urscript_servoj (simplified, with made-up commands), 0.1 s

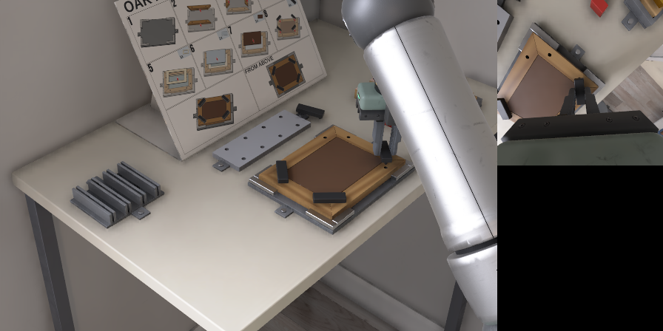R joints 13 48 -41 91 37 53 -23, 478 -378 903, 3 -2 -100, -70 -72 0, 17. Torso joints 521. Camera -93 570 1665, 55 -58 -60, -72 -69 0
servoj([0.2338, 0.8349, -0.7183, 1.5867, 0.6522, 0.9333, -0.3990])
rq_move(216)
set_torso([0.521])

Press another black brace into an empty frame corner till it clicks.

servoj([0.2381, 0.8413, -0.7107, 1.5894, 0.6558, 0.9232, -0.4083])
rq_move(255)
